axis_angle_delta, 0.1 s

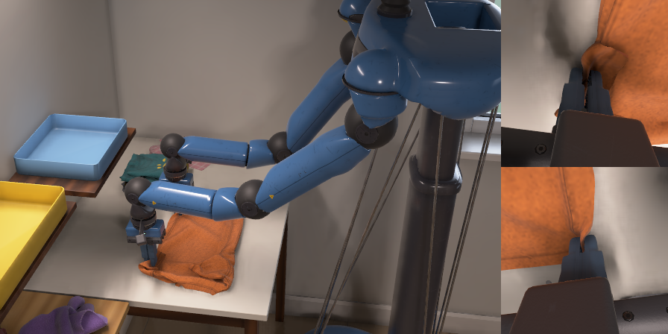R 590 -171 14, -2 -1 -100, 100 -7 -2, 3. L 625 80 16, -7 0 -100, -100 6 7, 7. Base. Camera 228 1590 1232, 7 -86 -51, -100 -8 0

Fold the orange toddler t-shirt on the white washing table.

right position: 0.0 0.0 -0.1; rotation: 0.15 -0.99 0.02 0.2; gripper: 0.1
left position: -0.1 0.1 -0.1; rotation: 0.15 -0.99 -0.01 0.2; gripper: 0.8
